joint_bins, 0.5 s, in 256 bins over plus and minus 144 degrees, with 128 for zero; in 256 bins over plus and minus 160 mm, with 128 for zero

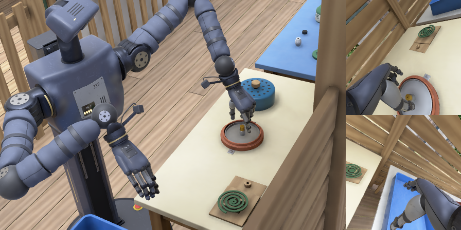R joints 89 36 -67 112 -119 99 -112, 534 -115 255, 0 0 -100, 100 0 0, 96, tips 15 -12 123, 21 106 124, 4 106 125, -13 107 122, -28 104 102. L joints 2 114 -30 124 71 -21 37, 424 410 92, 0 0 -100, -99 16 0, 56, tips 15 1 124, 15 -96 126, 6 -44 73, -10 -41 62, -22 -40 57. Torso joints 676. Base. Camera 1453 -654 1290, -64 47 -61, 65 75 -11

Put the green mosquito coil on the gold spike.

128 128 128 128 128 128 128 255 128 128 128 128 128 128 128 128 128 128 128 128 128 128 128 129 101 145 130 115 94 132 154 128 128 128 128 128 128 128 128 129 128 128 130 128 128 130 128 128 128 128
